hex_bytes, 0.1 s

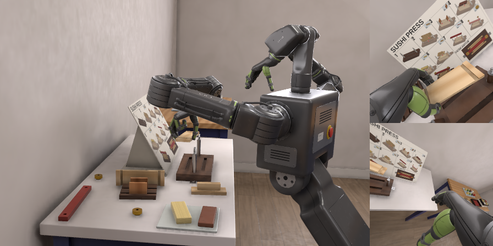R 331 214 1796, 0 100 0, -81 0 59, 96, tips 15 -12 123, 21 106 124, 4 106 125, -13 107 122, -28 104 102. L 9 379 1541, 3 100 0, 97 -3 -25, 51, tips 15 -14 124, 24 -80 125, 7 -79 125, -10 -42 56, -22 -42 51. Base. Camera 528, 0 21 98, 100 -2 0

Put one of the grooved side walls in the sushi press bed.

8058027FD8008008000008008008008008008008008008008008008008008008007B982A77C72B8217539FB800800800800800800800800800800800800800800800800800800
